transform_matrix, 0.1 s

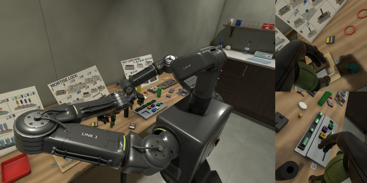R 461 -141 105, 0 -1 -100, 0 -100 1, 64, tips 15 7 124, 24 86 126, 7 86 126, -10 40 66, -21 39 59. L 379 140 166, -1 -1 -100, -100 0 1, 28, tips 15 -25 124, 23 -68 125, 6 -68 126, -10 -41 66, -21 -39 59. Base. Camera -117 473 703, 59 -64 -50, -70 -71 7
right matrix: 1.000 0.001 -0.001 0.461 0.001 -1.000 -0.007 -0.141 -0.001 0.007 -1.000 0.105; gripper: 0.064; thumb: 0.015 0.007 0.124; index: 0.024 0.086 0.126; middle: 0.007 0.086 0.126; ring: -0.010 0.040 0.066; little: -0.021 0.039 0.059
left matrix: 0.000 -1.000 -0.005 0.379 -1.000 0.000 -0.007 0.140 0.007 0.005 -1.000 0.166; gripper: 0.028; thumb: 0.015 -0.025 0.124; index: 0.023 -0.068 0.125; middle: 0.006 -0.068 0.126; ring: -0.010 -0.041 0.066; little: -0.021 -0.039 0.059
base: 0.000 0.000 0.000

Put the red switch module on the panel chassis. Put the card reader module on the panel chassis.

right matrix: 1.000 0.031 -0.001 0.464 0.031 -0.999 -0.007 -0.144 -0.002 0.007 -1.000 0.105; thumb: 0.015 0.007 0.125; index: 0.024 0.087 0.126; middle: 0.006 0.086 0.126
left matrix: 0.000 -1.000 -0.006 0.382 -1.000 0.000 -0.005 0.144 0.005 0.006 -1.000 0.165; gripper: 0.030; thumb: 0.015 -0.024 0.124; index: 0.023 -0.070 0.125; middle: 0.006 -0.070 0.126
